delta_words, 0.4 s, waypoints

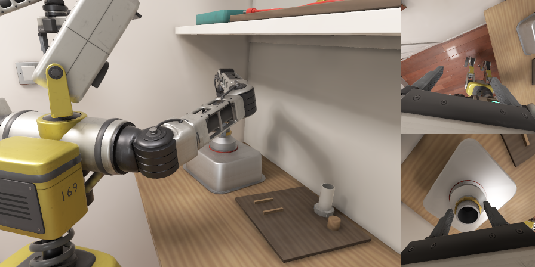R 95 353 1059, 0 100 0, -11 0 -99, 70. L -450 71 955, 0 100 0, 96 0 -26, 110. Base. Camera 1388, 0 33 94, 100 -1 0

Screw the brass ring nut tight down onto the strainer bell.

R right 0 ccw 10 L right 0 B500500500
